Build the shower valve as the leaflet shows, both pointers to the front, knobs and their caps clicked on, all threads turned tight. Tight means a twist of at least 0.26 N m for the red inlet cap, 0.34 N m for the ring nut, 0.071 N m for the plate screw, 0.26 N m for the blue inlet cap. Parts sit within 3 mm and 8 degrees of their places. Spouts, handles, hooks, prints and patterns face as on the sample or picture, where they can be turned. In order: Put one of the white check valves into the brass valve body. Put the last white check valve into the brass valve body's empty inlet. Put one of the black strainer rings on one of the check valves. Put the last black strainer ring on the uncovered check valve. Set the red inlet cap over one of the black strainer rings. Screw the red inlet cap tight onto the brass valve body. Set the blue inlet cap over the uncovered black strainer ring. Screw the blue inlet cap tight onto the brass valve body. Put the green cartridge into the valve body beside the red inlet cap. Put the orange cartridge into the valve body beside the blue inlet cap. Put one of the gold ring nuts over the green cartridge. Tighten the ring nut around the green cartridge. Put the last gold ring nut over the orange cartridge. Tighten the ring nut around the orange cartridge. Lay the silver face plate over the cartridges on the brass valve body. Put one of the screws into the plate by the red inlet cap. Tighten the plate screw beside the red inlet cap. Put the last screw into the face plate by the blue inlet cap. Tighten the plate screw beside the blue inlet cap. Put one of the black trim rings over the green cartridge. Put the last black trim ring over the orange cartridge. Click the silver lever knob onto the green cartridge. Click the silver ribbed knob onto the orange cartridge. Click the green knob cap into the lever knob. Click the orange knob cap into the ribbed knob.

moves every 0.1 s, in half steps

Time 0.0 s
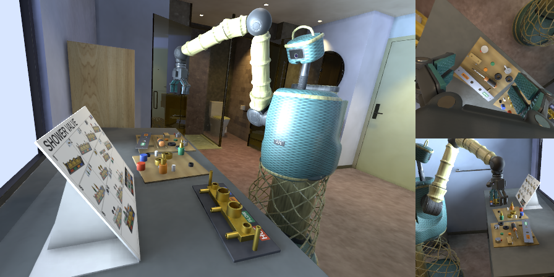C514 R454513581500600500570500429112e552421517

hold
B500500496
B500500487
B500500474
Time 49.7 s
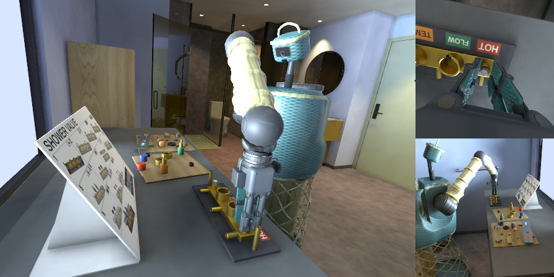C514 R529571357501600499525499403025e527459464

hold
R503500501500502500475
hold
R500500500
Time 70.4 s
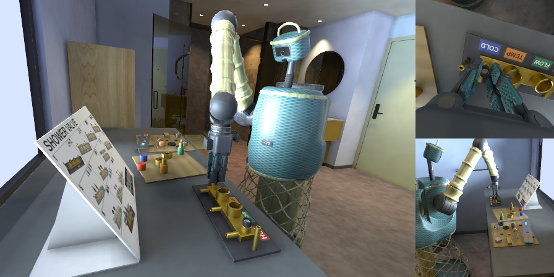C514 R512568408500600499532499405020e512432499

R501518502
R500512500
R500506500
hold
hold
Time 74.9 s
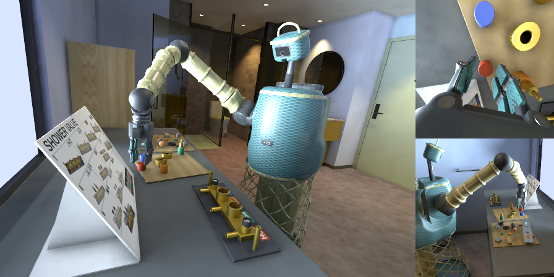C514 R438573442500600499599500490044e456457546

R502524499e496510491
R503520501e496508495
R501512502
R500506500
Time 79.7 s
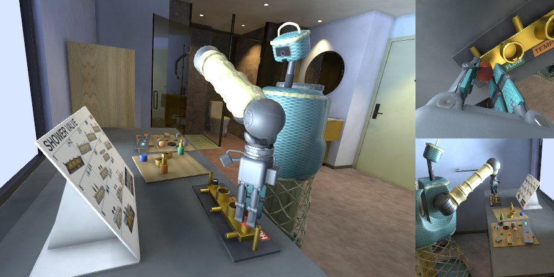C514 R529567358500600499551501586030e498474468

R499518498
R500514500
hold
hold
R500508500
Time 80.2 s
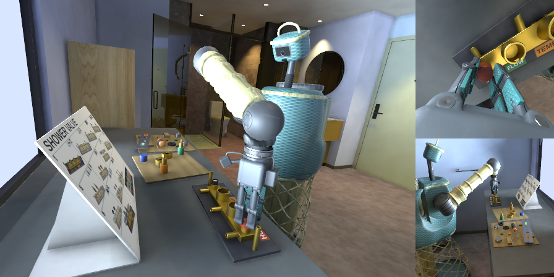C514 R529568358500600498551502586030e497474468

R500500500
R500488500
R501476502
R501472502
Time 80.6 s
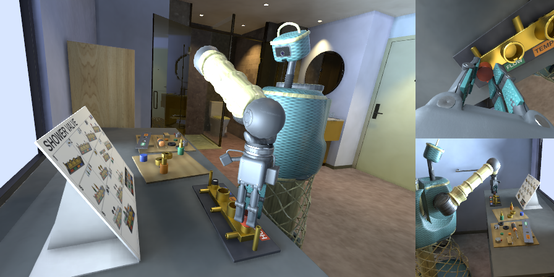C514 R529567358500600499551501586030e498473469

R500480500
R500490500
hold
R500498500
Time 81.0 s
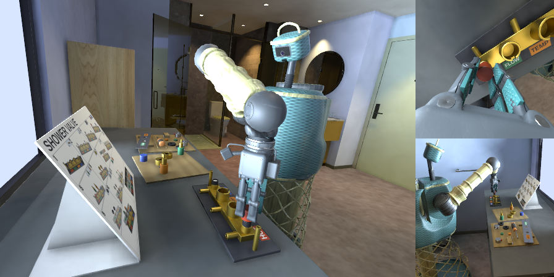C514 R529563358500600499551501586030e498472469

hold
R500502500
R500506500
R502510499
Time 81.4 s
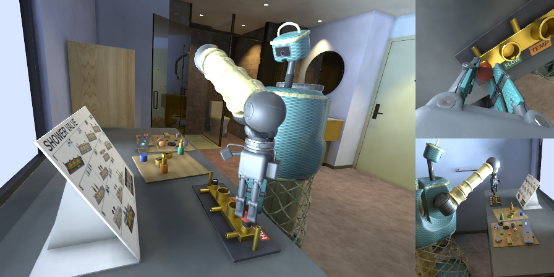C514 R529564358500600499551501586030e498472469

R502516499
R500520500
R500520500
R500518500
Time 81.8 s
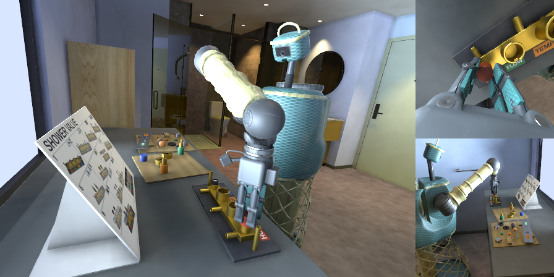C514 R529568358500600499551501586030e498474468

R501516502
R501512502e495510498
hold
R499508503
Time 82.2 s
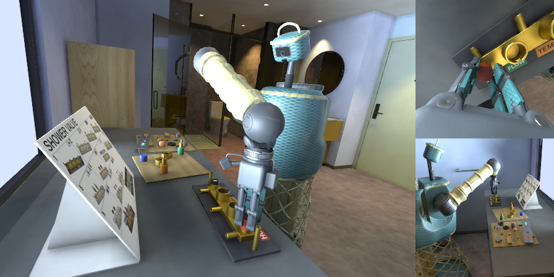C514 R529569358500600498551501586030e498475468

hold
hold
R499506503500546500500
R499506503502592499500e531472496
R499506503503608501500
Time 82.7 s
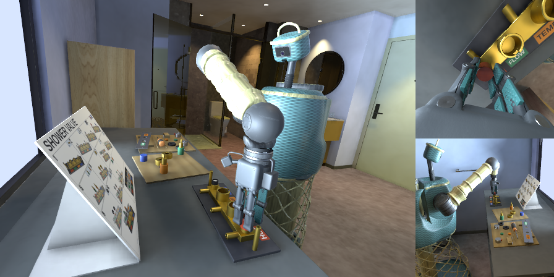C514 R529569357501600498570501571030e501472468

R499506503503608501500e542470495
R499504503503608501500
R497504504503604501500
R500504504503582501500e535480494
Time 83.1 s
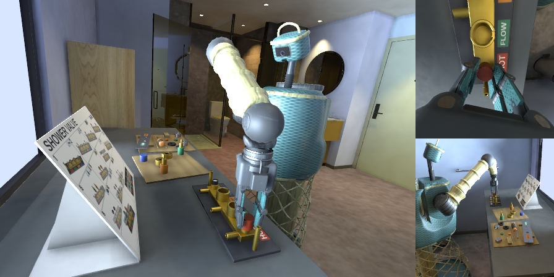C514 R529569357500600498599500489029e511464467

R500504504503548501510
R500504504502484499505
R500504504502422499500
R500500500502396499500
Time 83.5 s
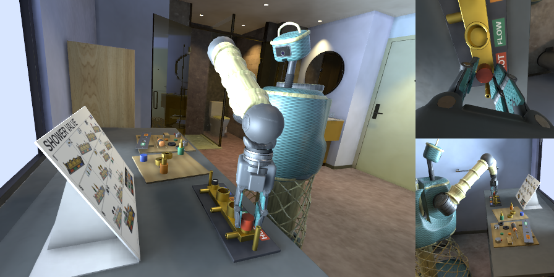C514 R529570358500600499600500498035e509465467

R499498498500394500500e454534502
R502498499500394500500
R500498500500398500500e460534504
R502500499500418500500
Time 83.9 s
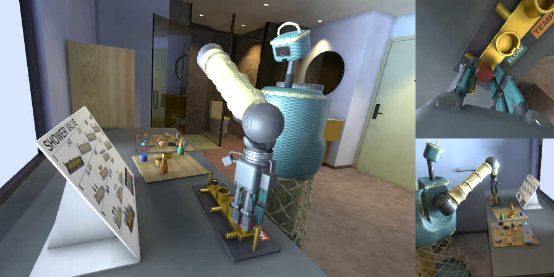C514 R529569358500600499571501570035e500473467

R502500499500454500487
R503498501500520500500
R501500502500578500500e524476499
R501500502500604500500
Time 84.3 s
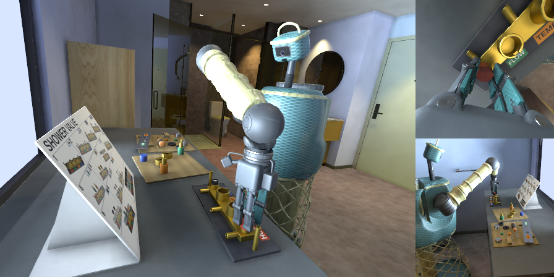C514 R529570358500600499577501564029e501472467

R499502503500610500500e541466498
R499502503501610502490
R499502503503604501500e544474494
R499502503503582501500
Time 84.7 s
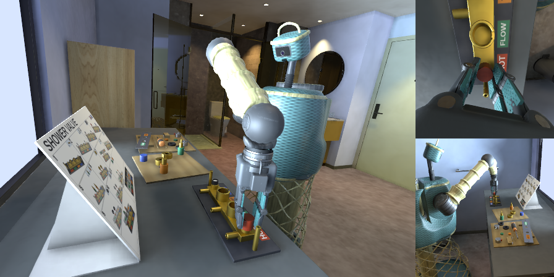C514 R529569358500600499600500498029e510465467

R499502503500546500510
R499502503500482500506
R499502503503424501500
R500500500500398500500e453534503
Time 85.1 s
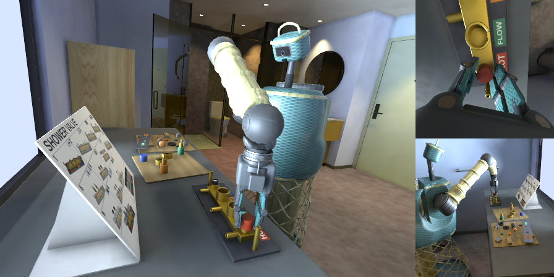C514 R529570358500600499600500497035e510465467

R502498499500394500500
R500498500500394500500
R502498499500398500500e457534503
R502500499500420500500
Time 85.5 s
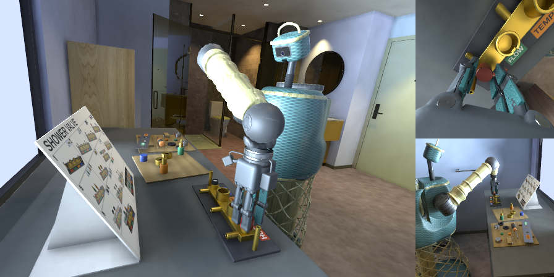C514 R529569358500600499571501570035e500473468

R500502500499454498486
R503500501500518500500
R501500502500578500500
R501500502500604500500e537468498
